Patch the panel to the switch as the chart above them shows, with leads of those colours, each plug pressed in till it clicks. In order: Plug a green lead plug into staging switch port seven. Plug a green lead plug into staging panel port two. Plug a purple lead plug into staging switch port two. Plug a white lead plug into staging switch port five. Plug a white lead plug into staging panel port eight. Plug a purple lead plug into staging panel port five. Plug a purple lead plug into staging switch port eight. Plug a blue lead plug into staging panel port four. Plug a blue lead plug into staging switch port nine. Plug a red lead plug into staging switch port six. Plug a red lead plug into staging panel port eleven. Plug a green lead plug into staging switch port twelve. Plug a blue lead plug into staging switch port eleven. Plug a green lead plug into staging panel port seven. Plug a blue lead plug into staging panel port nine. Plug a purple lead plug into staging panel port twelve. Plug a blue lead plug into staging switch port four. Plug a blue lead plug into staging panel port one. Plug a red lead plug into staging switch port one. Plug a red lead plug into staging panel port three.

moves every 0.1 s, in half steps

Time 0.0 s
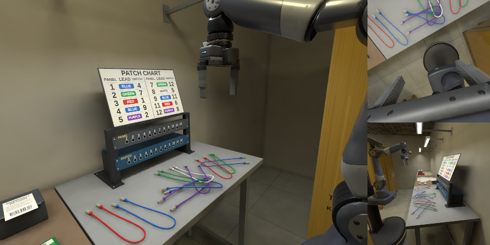C513 R526511385499600500582500558110e588476334

R501500501500500500493
R511504508501500501500
R527510524504500504478
R547518541510500507500
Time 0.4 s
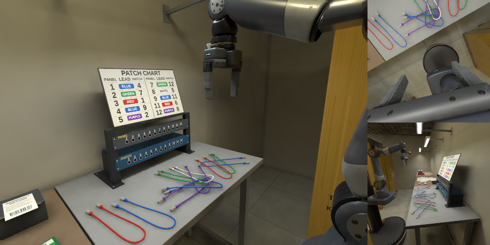C513 R530513389497600503582501558090e589476333

R564526557514500508479
R573530566516500510500
R574532570516500510479
R576532571516500510500
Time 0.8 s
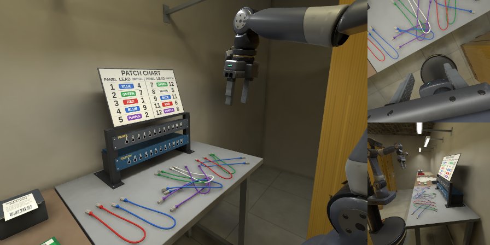C513 R545520403490599514581501558060e595477327

R576532571517502511479
R577532570517502511500
R577532570517500511480
R574532570517500511500
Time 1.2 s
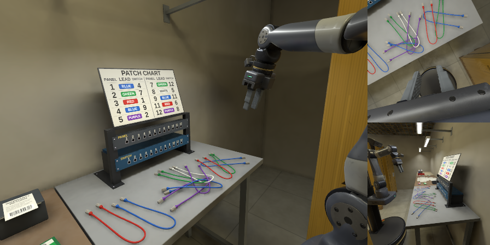C513 R561527419481595526582501558030e594477323

R573532569516500510488
R563526559513502507500
R547520543511502506500
R529512525
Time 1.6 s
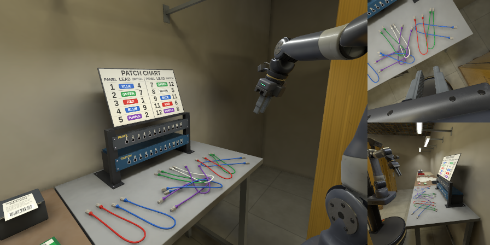C513 R573532430476591534582500557023e591477326

hold
hold
hold
R500498500501500501500
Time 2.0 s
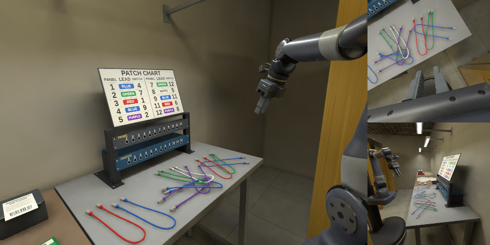C513 R574532431476591534582500557023e591476327

B504498503
B513491511
B525483521
B536477529
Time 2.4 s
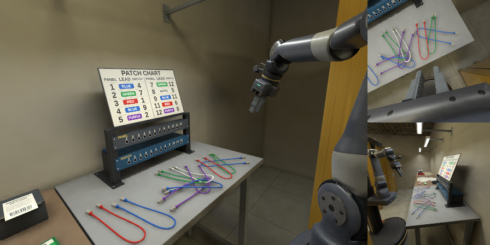C513 R569532438474590534580500561023e591477333

B545472535
B548470538
B548470539
R500500500 B544472536
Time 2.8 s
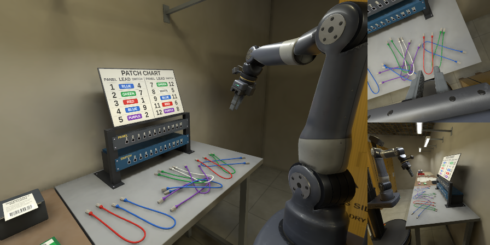C513 R553532459470591530572500569023e587477356

B536477529
B526484521
B513492512
hold
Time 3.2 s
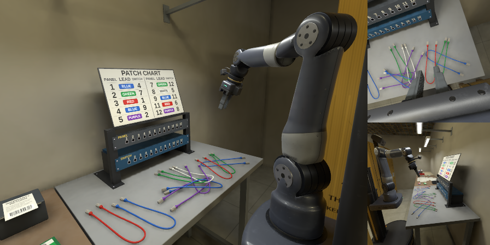C513 R545532467469591528568500573023e584476369

hold
hold
hold
hold
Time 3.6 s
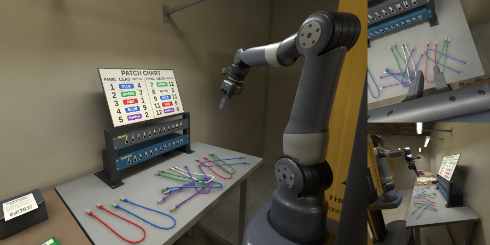C513 R545532467469591529568500573023e584476369

hold
hold
R500504500
R500518500e500518500
R500536500e500536500
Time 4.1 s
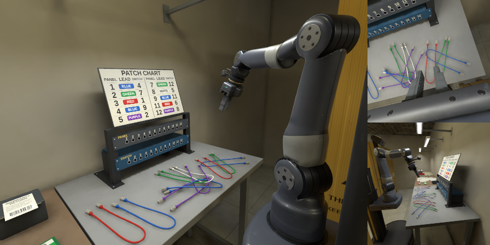C513 R545535467469591529568500573023e584478369

R500546500e500544500
R500552500e500542500
R502544499e500540500
R502538499e500540500
